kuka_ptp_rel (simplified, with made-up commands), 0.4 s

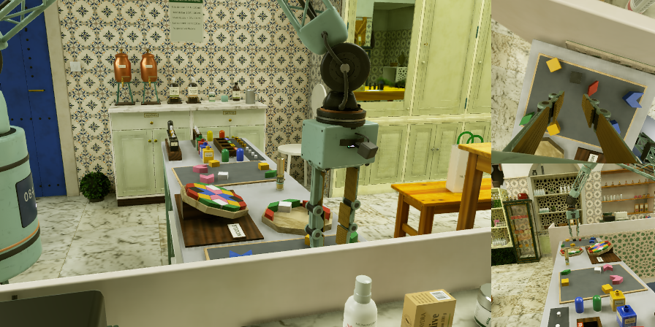R joints 27 54 91 1 36 54, 794 -385 844, -1 1 -100, -99 -14 0, 49. Torso joints 165. Camera 449 -1046 1204, 23 93 -27, 97 -24 1

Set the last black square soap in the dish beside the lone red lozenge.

PTP_REL {A1 2.27, A2 2.44, A3 -4.31, A4 -0.13, A5 2.11, A6 -0.82}
